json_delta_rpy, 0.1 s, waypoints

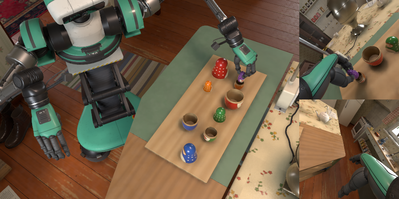R 577 -187 1036, 0 0 -100, 100 0 0, 96, tips 15 -12 123, 21 106 124, 4 106 125, -13 107 122, -28 104 102. L 468 574 889, 5 7 -100, -92 -38 -7, 13, tips 15 -33 124, 24 -60 125, 6 -61 124, -10 -43 56, -22 -42 51. Camera 1080 -20 1774, -58 16 -80, 35 93 -7

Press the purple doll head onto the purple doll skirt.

{"right": {"position": {"x": 0.0, "y": 0.1, "z": 0.0}}, "left": {"position": {"x": -0.4, "y": -0.4, "z": -10.0}, "rotation": {"roll": 0.1, "pitch": 0.0, "yaw": 0.0}, "grip": 0.00, "thumb": {"thumb_x": 1.5, "thumb_y": -18.3, "thumb_z": -6.1}, "index": {"index_x": -2.8, "index_y": 10.7, "index_z": -4.0}, "middle": {"middle_x": 0.4, "middle_y": 8.3, "middle_z": -3.6}, "ring": {"ring_x": -0.1, "ring_y": -0.2, "ring_z": -0.2}, "little": {"little_x": 0.4, "little_y": -0.1, "little_z": 0.1}}}
